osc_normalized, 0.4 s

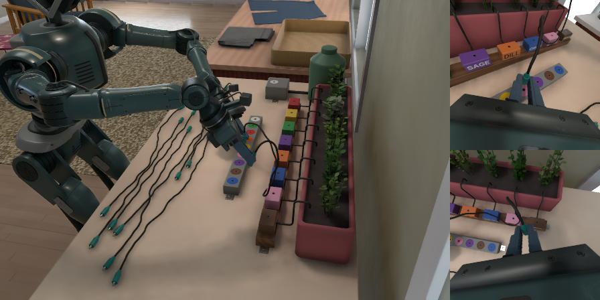R 697 -320 211, 57 10 -82, 35 -93 12, 13. L 624 -37 92, 64 -54 -55, -65 -76 -1, 12. Base. Camera 846 -1152 780, -21 81 -54, 97 23 -3

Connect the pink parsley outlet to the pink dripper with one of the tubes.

[0.187, 0.176, -0.049, 0.211, -0.311, -0.168, 0.99, 0.000, 0.000, 0.000, 0.000, 0.000, 0.000, 1.00, 0.000, 0.000, 0.000]
